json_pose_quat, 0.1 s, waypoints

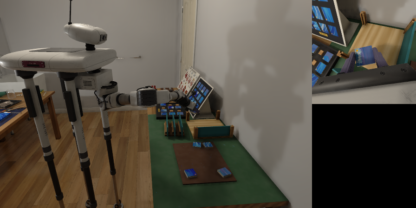R 762 282 156, 48 56 -67, 76 -65 0, 49. Base. Camera 781 -1004 725, -21 90 -38, 97 22 -2
{"arm": {"position": [0.762, 0.282, 0.156], "rotation": [0.170, -0.831, -0.381, -0.368], "gripper": 0.049}, "base": [0.000, 0.000, 0.000]}

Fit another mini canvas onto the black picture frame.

{"arm": {"position": [0.722, 0.366, 0.158], "rotation": [0.223, -0.764, -0.502, -0.339], "gripper": 0.039}, "base": [0.001, 0.000, 0.000]}
